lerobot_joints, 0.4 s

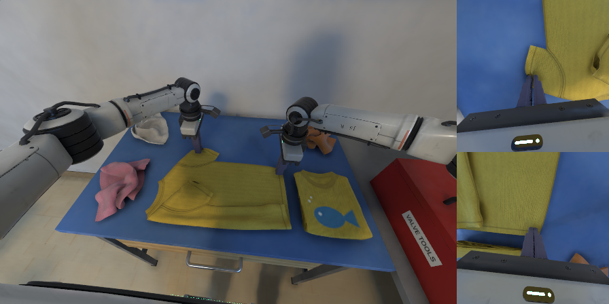R joints 82 25 -100 76 -94 75 -38, 532 -140 795, 1 0 -100, 100 0 1, 0. L joints 76 17 -86 49 79 -81 -59, 607 176 795, 1 0 -100, -100 0 -1, 5. Torso joints 350. Base. Head 6 49. Camera 147 8 1316, 66 7 -75, 10 -99 0
{"right_j1.pos": 81.9, "right_j2.pos": 25.3, "right_j3.pos": -99.8, "right_j4.pos": 75.9, "right_j5.pos": -94.2, "right_j6.pos": 75.0, "right_j7.pos": -38.0, "right_grip.pos": 0, "left_j1.pos": 75.9, "left_j2.pos": 17.3, "left_j3.pos": -85.5, "left_j4.pos": 48.7, "left_j5.pos": 79.4, "left_j6.pos": -81.1, "left_j7.pos": -58.5, "left_grip.pos": 4, "t1.pos": 349.6, "forward.pos": 0.0, "left.pos": 0.0, "turn_left.pos": 0.0, "pan.pos": 5.8, "tilt.pos": 48.7}

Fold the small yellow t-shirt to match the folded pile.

{"right_j1.pos": 82.0, "right_j2.pos": 25.4, "right_j3.pos": -99.9, "right_j4.pos": 76.1, "right_j5.pos": -94.1, "right_j6.pos": 75.2, "right_j7.pos": -38.0, "right_grip.pos": 0, "left_j1.pos": 75.6, "left_j2.pos": 17.4, "left_j3.pos": -85.6, "left_j4.pos": 48.7, "left_j5.pos": 79.5, "left_j6.pos": -81.1, "left_j7.pos": -58.6, "left_grip.pos": 5, "t1.pos": 349.3, "forward.pos": -0.1, "left.pos": 0.0, "turn_left.pos": 0.0, "pan.pos": 5.6, "tilt.pos": 48.7}
